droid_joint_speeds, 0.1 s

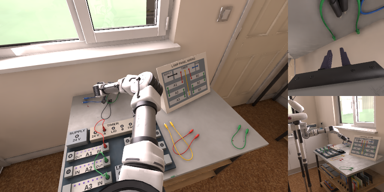R joints 26 97 -125 76 44 -61 -70, 985 -35 72, 70 -43 -58, 52 85 1, 26. Torso joints 602. Base. Camera 249 -23 668, 70 -20 -69, -28 -96 0

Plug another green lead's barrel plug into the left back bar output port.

[0.00, 0.00, 0.00, 0.00, 0.00, 0.00, 0.00, 0.77, 0.000, 0.000, 0.000, 0.00]
